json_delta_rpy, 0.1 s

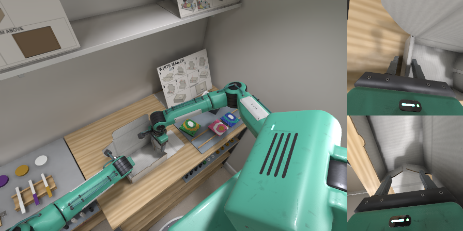R 557 -92 897, 1 0 -100, 100 6 1, 79. L 551 124 862, 40 -8 -91, 6 -99 11, 38. Base. Camera 112 206 1799, 48 -42 -77, -58 -81 8

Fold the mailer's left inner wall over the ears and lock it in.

{"left": {"position": {"x": 0.6, "y": 1.3, "z": -2.7}, "rotation": {"roll": 2.0, "pitch": -4.9, "yaw": 0.2}, "grip": 0.36}}
